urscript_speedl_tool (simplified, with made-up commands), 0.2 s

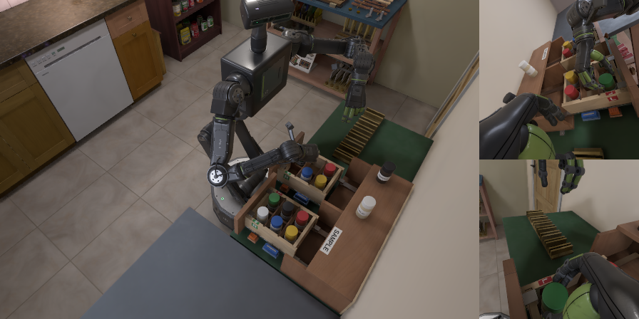R 273 1077 860, -5 88 48, 99 -1 13, 44, tips 16 14 124, 24 73 126, 7 74 125, -10 43 55, -22 42 51. L 442 949 963, -1 100 -1, 22 1 98, 49, tips 15 -15 124, 24 -79 125, 6 -79 125, -10 -40 66, -22 -39 59. Base. Camera 1213, 0 79 61, 100 1 0

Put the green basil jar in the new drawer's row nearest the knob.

right: speedl(in_tool([0.028, 0.027, -0.098, -0.01, -0.06, 0.04]), a=5)
right: rq_move(56)
right: set_thumb([-0.003, -0.024, 0.001])
right: set_index([0.001, 0.040, 0.000])
right: set_middle([0.000, 0.041, 0.000])
right: set_ring([0.000, -0.007, 0.020])
right: set_little([0.002, -0.006, 0.014])
left: speedl(in_tool([0.000, 0.000, 0.000, 0.00, 0.00, 0.00]), a=5)
left: rq_move(126)
left: set_thumb([0.000, 0.000, 0.000])
left: set_index([0.000, 0.000, 0.000])
left: set_middle([0.000, 0.000, 0.000])
left: set_ring([0.000, 0.000, 0.000])
left: set_little([0.000, 0.000, 0.000])
set_base([0.000, 0.000, 0.00])
